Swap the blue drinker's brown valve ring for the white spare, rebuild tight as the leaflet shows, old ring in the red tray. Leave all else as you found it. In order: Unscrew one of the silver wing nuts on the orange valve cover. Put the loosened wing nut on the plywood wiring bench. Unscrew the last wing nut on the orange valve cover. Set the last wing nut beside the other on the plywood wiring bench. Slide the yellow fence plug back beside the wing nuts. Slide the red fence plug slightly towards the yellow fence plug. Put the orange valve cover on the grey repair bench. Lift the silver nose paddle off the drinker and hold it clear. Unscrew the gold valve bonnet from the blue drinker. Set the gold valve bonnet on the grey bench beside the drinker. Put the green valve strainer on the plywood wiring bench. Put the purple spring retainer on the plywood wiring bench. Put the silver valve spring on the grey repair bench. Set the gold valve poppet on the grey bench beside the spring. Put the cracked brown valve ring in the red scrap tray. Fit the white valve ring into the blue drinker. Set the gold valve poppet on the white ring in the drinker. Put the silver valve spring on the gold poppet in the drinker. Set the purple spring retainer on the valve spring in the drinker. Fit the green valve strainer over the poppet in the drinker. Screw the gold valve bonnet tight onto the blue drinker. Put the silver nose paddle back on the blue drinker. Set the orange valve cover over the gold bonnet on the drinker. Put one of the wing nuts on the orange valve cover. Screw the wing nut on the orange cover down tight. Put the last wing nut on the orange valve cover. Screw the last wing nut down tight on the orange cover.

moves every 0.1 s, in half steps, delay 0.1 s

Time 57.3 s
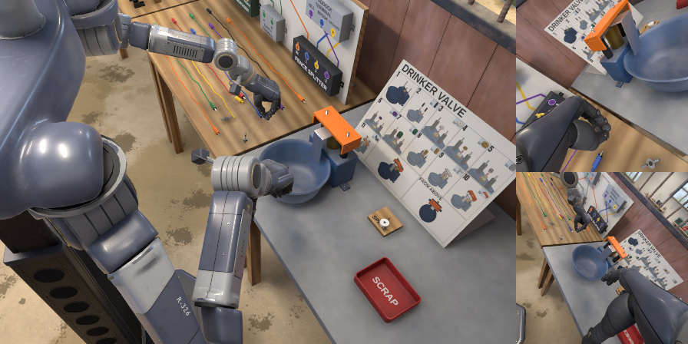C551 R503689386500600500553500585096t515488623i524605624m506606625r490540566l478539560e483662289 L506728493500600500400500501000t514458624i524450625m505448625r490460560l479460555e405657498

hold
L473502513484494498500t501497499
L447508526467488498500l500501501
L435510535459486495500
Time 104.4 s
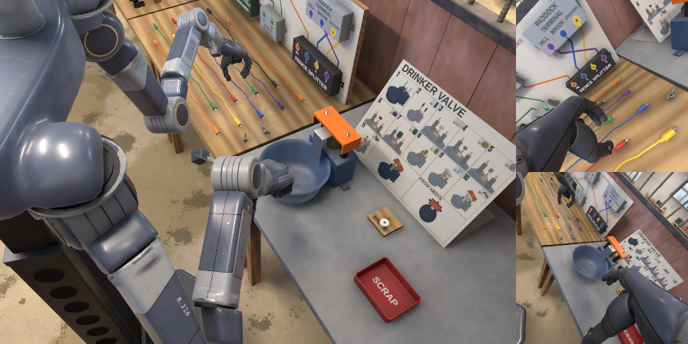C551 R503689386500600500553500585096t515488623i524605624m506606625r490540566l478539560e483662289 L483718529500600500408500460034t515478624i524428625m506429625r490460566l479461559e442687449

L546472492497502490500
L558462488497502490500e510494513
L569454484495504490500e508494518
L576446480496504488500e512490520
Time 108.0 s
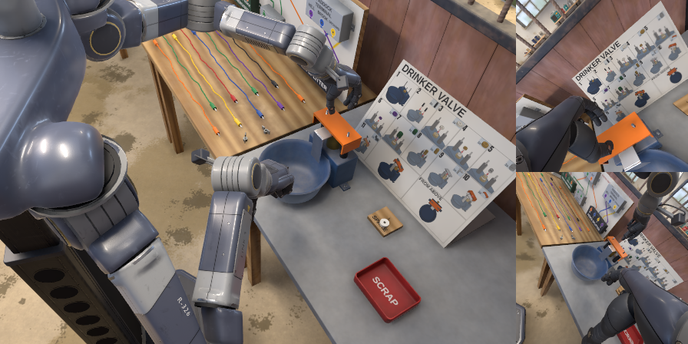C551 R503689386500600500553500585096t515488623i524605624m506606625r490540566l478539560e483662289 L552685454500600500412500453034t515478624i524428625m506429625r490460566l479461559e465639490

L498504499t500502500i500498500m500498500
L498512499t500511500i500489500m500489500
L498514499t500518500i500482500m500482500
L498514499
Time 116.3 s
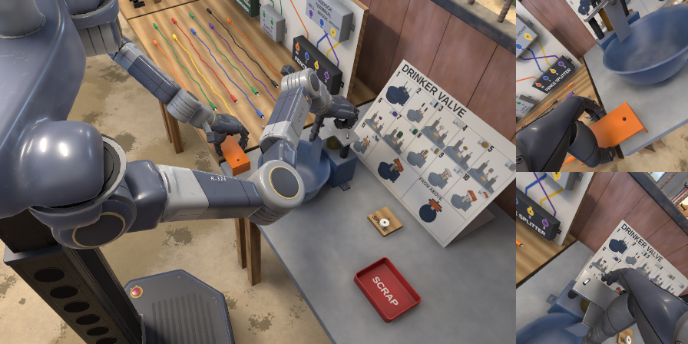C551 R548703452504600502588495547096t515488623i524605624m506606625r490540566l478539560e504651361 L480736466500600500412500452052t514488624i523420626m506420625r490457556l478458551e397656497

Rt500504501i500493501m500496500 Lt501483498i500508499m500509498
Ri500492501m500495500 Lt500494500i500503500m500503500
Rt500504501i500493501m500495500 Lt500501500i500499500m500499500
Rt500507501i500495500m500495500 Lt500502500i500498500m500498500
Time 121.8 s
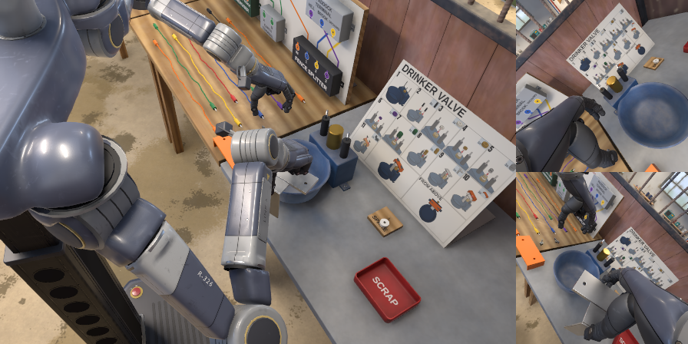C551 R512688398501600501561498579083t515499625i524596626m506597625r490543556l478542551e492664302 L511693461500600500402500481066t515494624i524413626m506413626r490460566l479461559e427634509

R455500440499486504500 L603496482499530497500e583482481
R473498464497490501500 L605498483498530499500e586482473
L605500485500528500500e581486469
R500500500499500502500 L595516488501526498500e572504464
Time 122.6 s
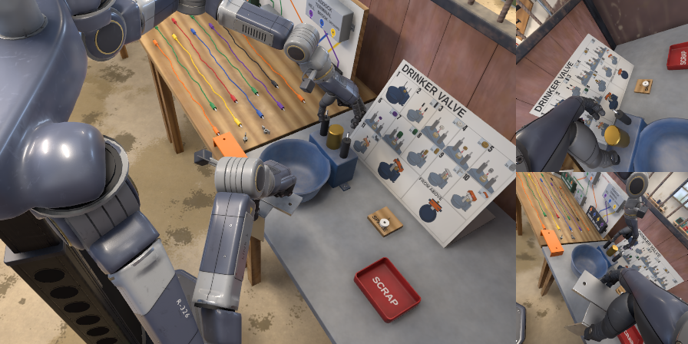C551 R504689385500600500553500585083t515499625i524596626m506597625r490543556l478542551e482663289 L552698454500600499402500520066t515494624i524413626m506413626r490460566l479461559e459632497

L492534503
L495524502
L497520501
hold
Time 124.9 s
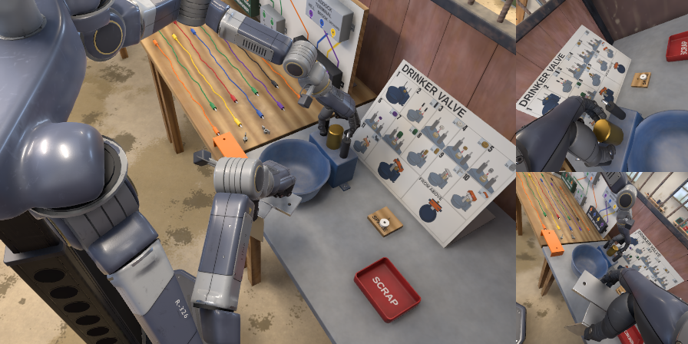C551 R503689385500600500553500585083t515499625i524596626m506597625r490543556l478542551e482663289 L552708454500600500402500520046t516485624i524423626m506425626r490460566l479461559e459637496

Lt499496500i500506500m500506500
Rt501538498 Lt500496500i500506500m500506500
Lt500496500i500501500m500501499
L496500499t500499500i500502499m500502499
Lt501483496i499510497m500510496r500500499l500500499
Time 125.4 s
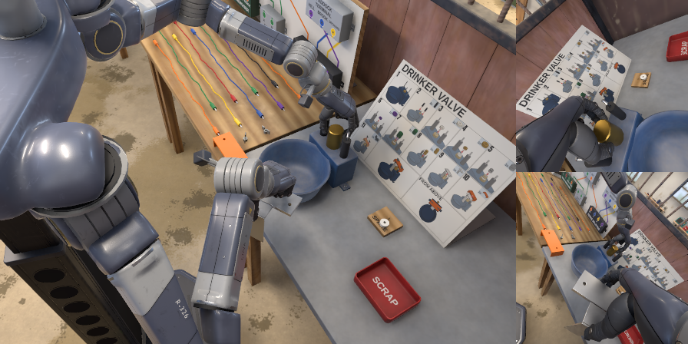C551 R503689385500600500553500585083t515499625i524596626m506597625r490543556l478542551e482663289 L552708454500600500402500520037t515481625i524428626m506429626r490460566l479461559e459637496

Lt503467490i498518495m499518493r500500497l500500497
Lt505457482i497524492m499523490
L496498499500492500500i497523493r500500497
R498498499 L496498499500478500500t505458482i497524492m499523490r500500497l501499498
L498498499500466500500l501499498e512500492
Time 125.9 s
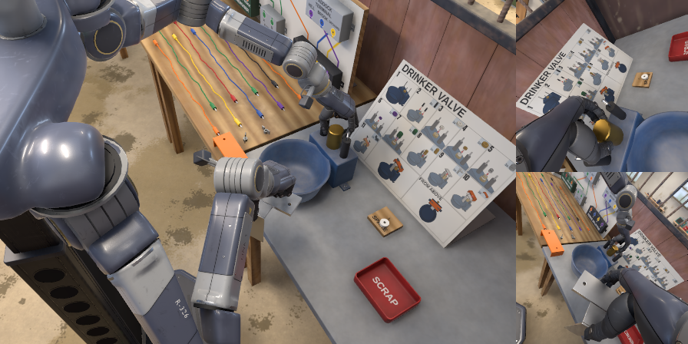C551 R503689385500600500553500585083t515499625i524596626m506597625r490543556l478542551e482663289 L552708454500600500401500516032t513478624i524430625m506431625r490460563l479461556e459637496

L498498499500462500500t508458482r500500497l501499498
L499498502500462500500t511458482r500500497l500500498
L499498504500462500500
L498498506501462498500t515457482i497521493r499499497l500500498
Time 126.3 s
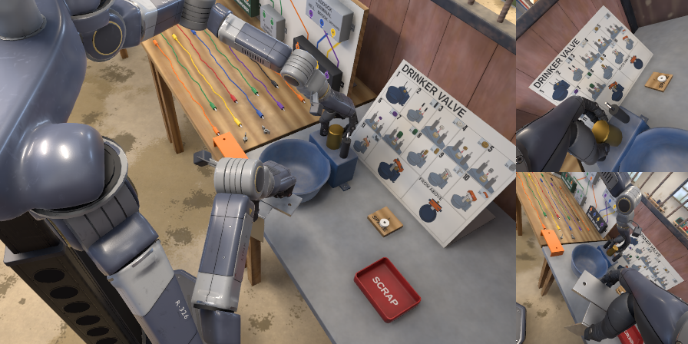C551 R503689385500600500553500585083t515499625i524596626m506597625r490543556l478542551e482663289 L552708454500600499401500489031t507478623i524432625m504431625r491460559l479460554e461639494

L497498503501460498500e520506482
L497498503502460501500t516457482l500499498
L497498501502462501500
L497498501500470500500i496523492r500499499l500499499
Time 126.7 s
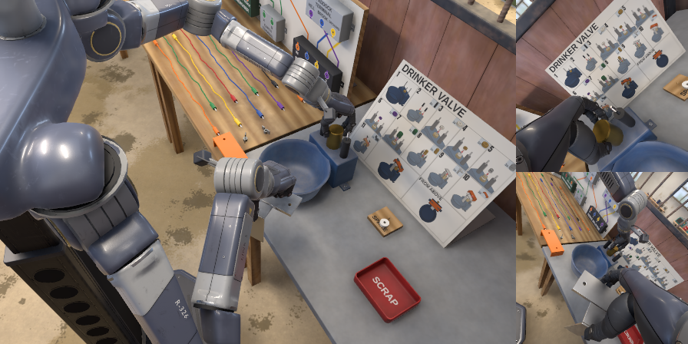C551 R503689385500600500553500585083t515499625i524596626m506597625r490543556l478542551e482663289 L552708454500600500408500461032t514478624i525431625m504432625r490459557l479460552e464641491

Li496524492m502520491r500498499l500499499
Lt504459483i496522492m502517492
Lt502466488i496519494m502513495
Lt501462485i496521493m500515493
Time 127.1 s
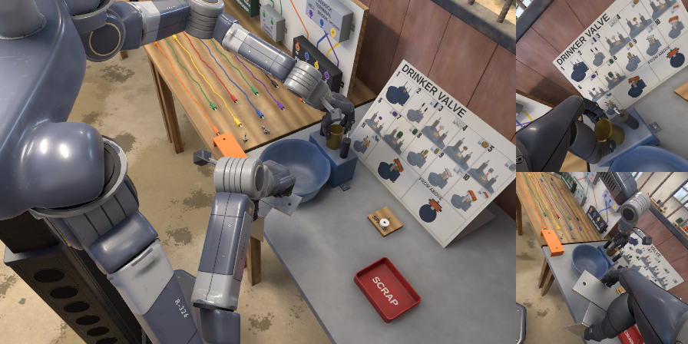C551 R503689386500600500553500585083t515499625i524596626m506597625r490543556l478542551e482663289 L552708455500600500412500452032t520479624i525430625m505434625r490457556l478458551e466642489

Lt500480495i498511497m500508497
L500496494t501500500i501500500m500501500
R498498499 L500492494507502503500t500501500i501499500m500499500
L499486491520502510500t501502500i501498500m500498500
L494484487522500511500t500503500i500497500m500497500
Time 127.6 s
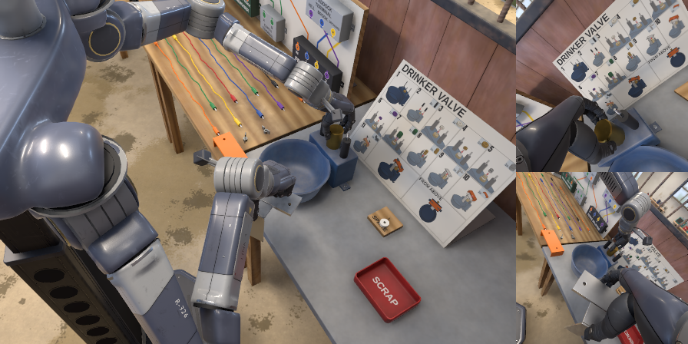C551 R503689386500600500553500585083t515499625i524596626m506597625r490543556l478542551e482663289 L552708455499600502412500452036t519481625i525429626m505432626r490457556l478458551e467641488

L484488485512500507500t499504500i500495500m500495500r500501502l500501501
L479496494t497501500i499497500m501495499r500503503l500501503e501492503
L479498509t497498500m502499498r500502506l501503504
L479498520t497497500i498503499r500501504l501501506
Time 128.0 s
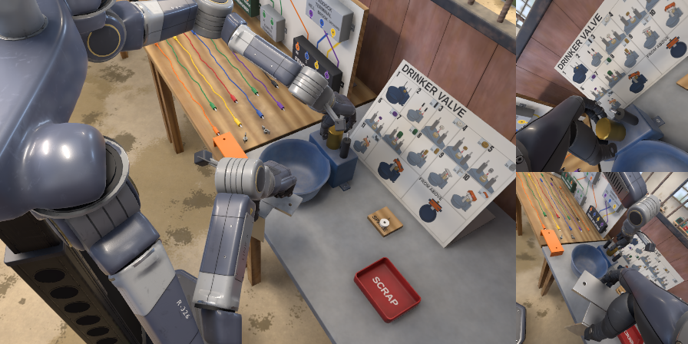C551 R504689385500600500553500585083t515499625i524596626m506597625r490543556l478542551e482663289 L550706453494599513412500452047t518484625i525421626m505423627r490459558l478459552e471638486

L473498524i498505499r500500503l501501503
L492498521i498507499m500502500r500500502l500500502
L531500521i498509499r500500502l500500502
L543500510t499499500i499507500r500500502
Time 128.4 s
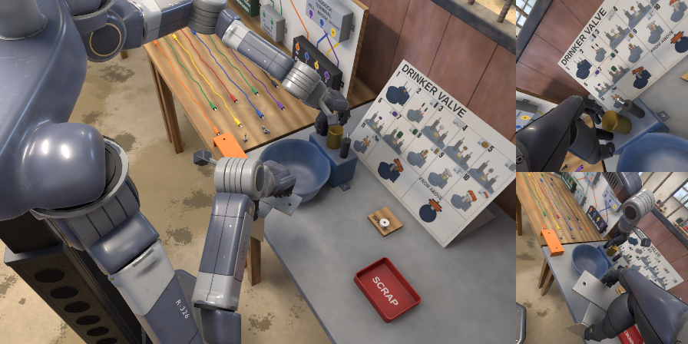C551 R503689385500600500553500585083t515499625i524596626m506597625r490543556l478542551e482663289 L547706458494599512412500452044t516482625i524421625m507425625r490460562l479461556e468638489

L523500492i500502500r500500502e520494482
L506498479r500500502l501500502
L503496475i501499500r500500502
L507498477t506495499
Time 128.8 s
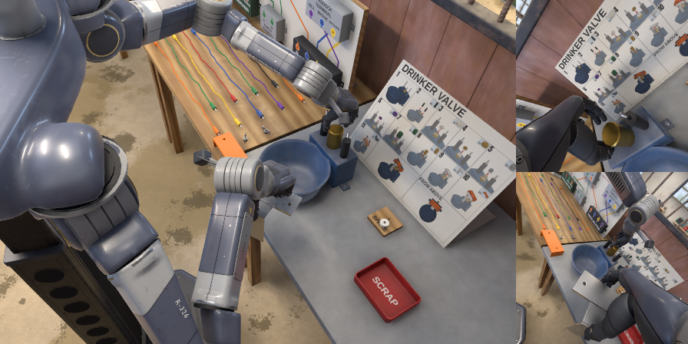C551 R503689386500600500553500585083t515499625i524596626m506597625r490543556l478542551e482663289 L553706458493599513412500452042t510484625i523427625m506426625r490460565l478461559e471638486

L511498477t508494499
L516498481t509491499
L520496482t509489499
L505498481t506487499
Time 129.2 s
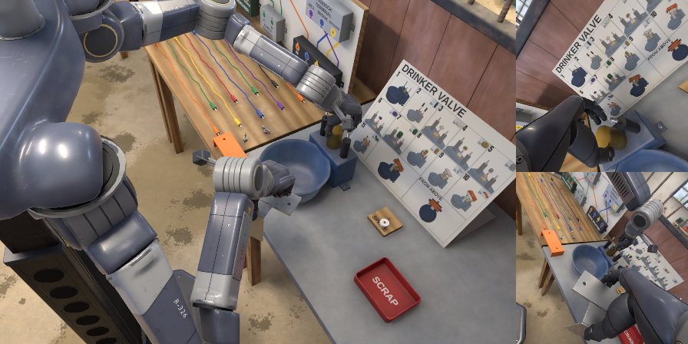C551 R503689385500600500553500585083t515499625i524596626m506597625r490543556l478542551e482663289 L555706453493599512412500453046t514488624i524426625m506426625r490460566l479461560e474638482

L473498470t502488499
L457498477t498497500e492500510
L471498504t496503501
L483498521t496505501
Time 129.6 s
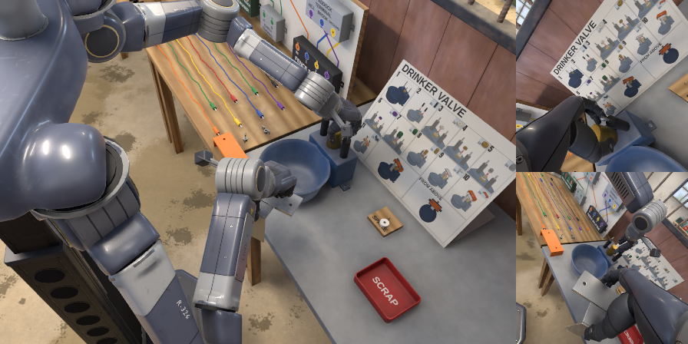C551 R504689385500600500553500585083t515499625i524596626m506597625r490543556l478542551e482663289 L553706448494599512412500453035t519475623i524426625m507423625r490460566l479461560e474638482

L482500530m498506499
L480500529m498509499
L478500528m498510499
L477502525t500501500m499510498
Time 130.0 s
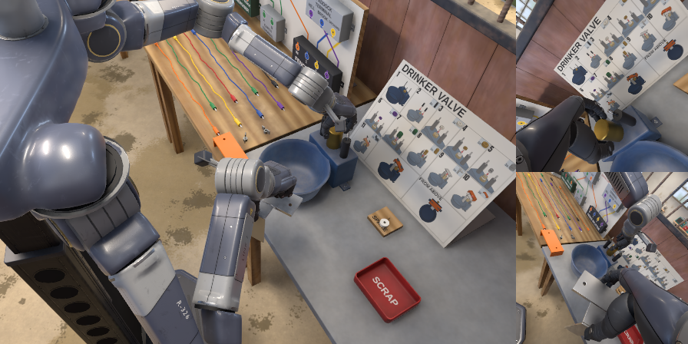C551 R504689385500600500553500585083t515499625i524596626m506597625r490543556l478542551e482663289 L550705453494599512412501453043t515480624i525422625m506421626r490460566l479461560e471638486

L474502522i498507500
L492500521i498509500m500501500e495492509
L529500520i498510500m501497501
L544498509i499508499m501496501
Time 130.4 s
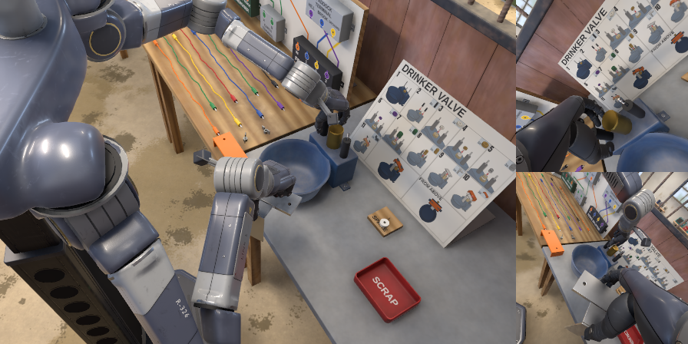C551 R503689386500600500553500585083t515499625i524596626m506597625r490543556l478542551e482663289 L547705458494599512412500452039t515481624i524423626m505430624r490460566l479461560e467638489

L525498490i500500499
L506498479i501497500
L503498475t504496500m500499500
L508498475t506495500
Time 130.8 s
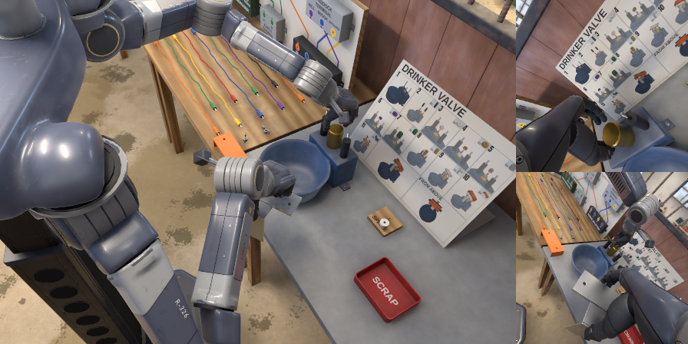C551 R503689386500600500553500585083t515499625i524596626m506597625r490543556l478542551e482663289 L553706458493599513412500452042t511484624i523428625m506426625r490460566l479461560e471638486

L511498477t507493500
L516498481t508491500
L521498485t507489499
L505498481t506488499
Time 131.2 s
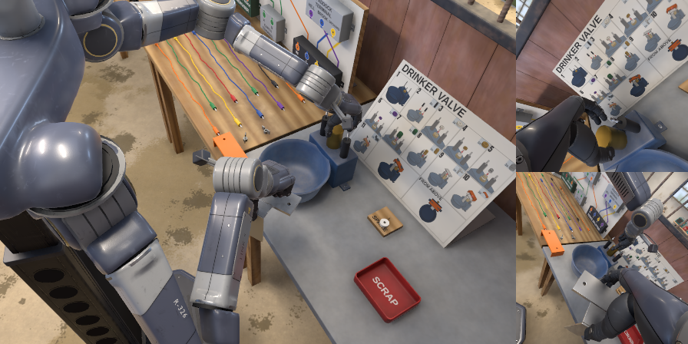C551 R503689385500600500553500585083t515499625i524596626m506597625r490543556l478542551e482663289 L555706453493599512412500453046t514487625i524426625m506426625r490460566l479461560e474638482

L473498470t502488499e503498497
L460498470t500494499e496498505
L473496485t497502500
Lt496505500
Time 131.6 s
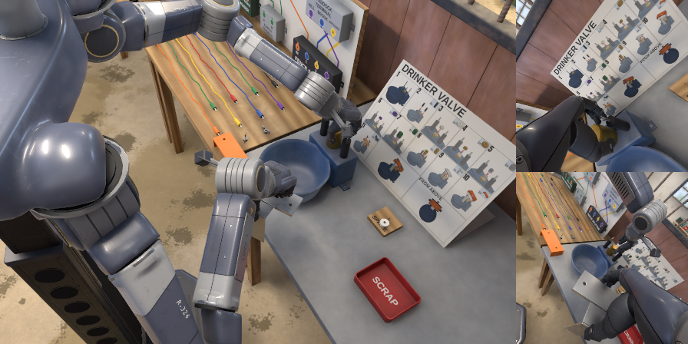C551 R504689385500600500553500585083t515499625i524596626m506597625r490543556l478542551e482663289 L553705448494599512412500452036t519475624i524426625m506423626r490460566l479461560e475638481

Lm499507499
hold
L493500506m499509498
L491498518m500510498
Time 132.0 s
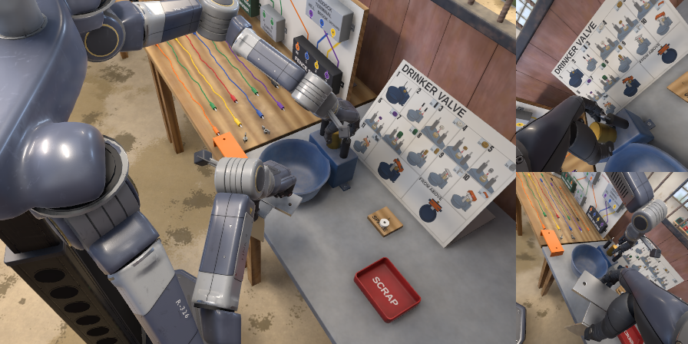C551 R504689385500600500553500585083t515499625i524596626m506597625r490543556l478542551e482663289 L552705447494599512412500453042t515480624i524426625m506420626r490460566l479461560e475638481

L488498525m499511498
L482500530m498512497
L478500530m498513497
L477500527m499514497
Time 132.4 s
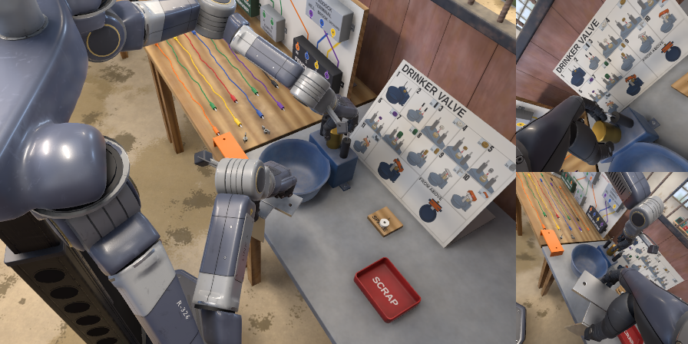C551 R504689385500600500553500585083t515499625i524596626m506597625r490543556l478542551e482663289 L551705451494599512412501453042t515480624i524425626m507420626r490460566l479461560e472638484

L475500525m499513496
L473500520i499506500m500510497e485496518
L493502517i498508499m500504498e495496507
L532500517i498510499m501494502e516494487
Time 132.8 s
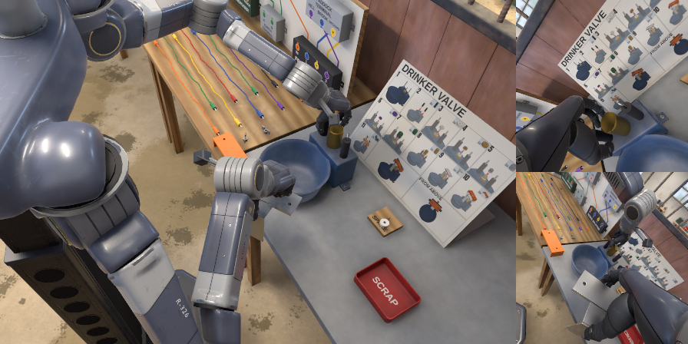C551 R503689386500600500553500585083t515499625i524596626m506597625r490543556l478542551e482663289 L547705457494599512412501452038t515480624i525419626m505434623r490460566l479461560e468638489

L543500510i499508499m501491503
L524498492i500501500
L506498479t501498500i501498500
L503498475i501497500
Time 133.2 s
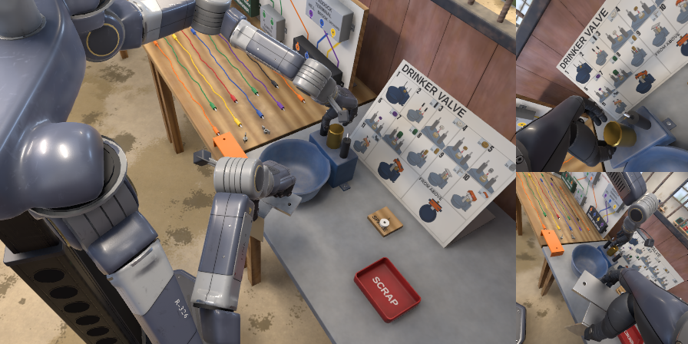C551 R503689385500600500553500585083t515499625i524596626m506597625r490543556l478542551e482663289 L553705459493599512412500452041t511484624i523429625m506427625r490460566l479461560e471637486

Rt502537498i499479501m499480499 L507498477t506495501
L511498477t507494500i500499500
L516498481t508492500
L522498483t508489500
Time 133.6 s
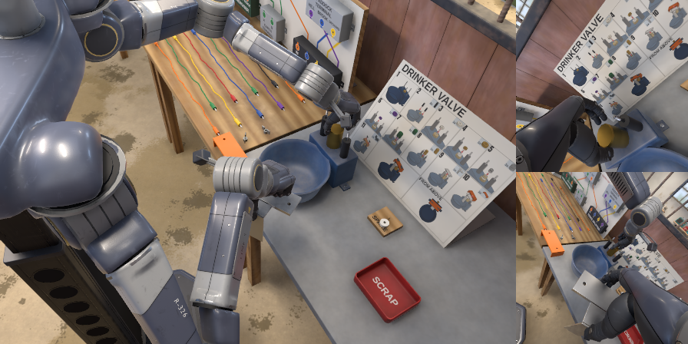C551 R503689386500600500553500585083t515498625i524596626m506596626r490543556l478542551e482663289 L554705455493599512412500453046t511487625i524426625m507426625r490460566l479461560e473638483

L505498481t506488499
L473498470t503488499e500498500
L459498478t499495499
L471498504t497503500
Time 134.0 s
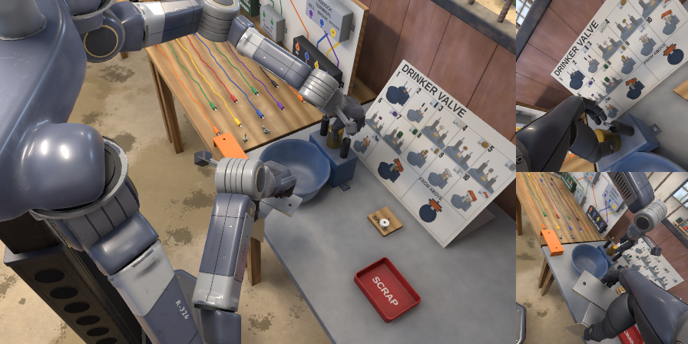C551 R504689385500600500553500585083t516498625i524596626m505596626r490543556l478542551e482663289 L555705449493599512412500453035t519477624i524426625m507426625r490460566l479461560e475638481

L483500521t496505500
L483500528
L480500529m498508498
L478500528m498510498
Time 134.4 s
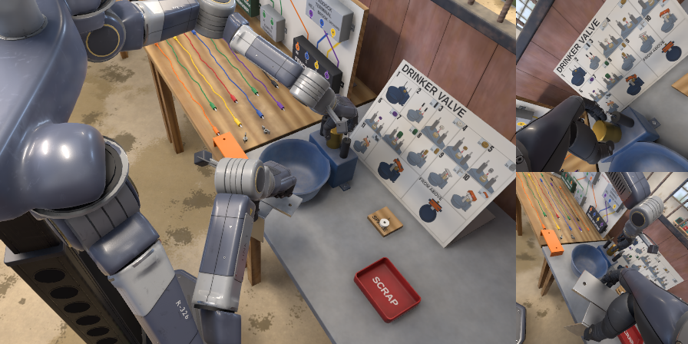C551 R504689385500600500553500585083t516498625i524596626m505596626r490543556l478542551e482663289 L551705451494599512412501453042t516480624i524425625m508419627r490460566l479461560e472638484

L477500525m498510498
L474500522i499507499e485496518
L492500521i498509499m500502499e495494509
L530500518i498510499m501497500e513496488
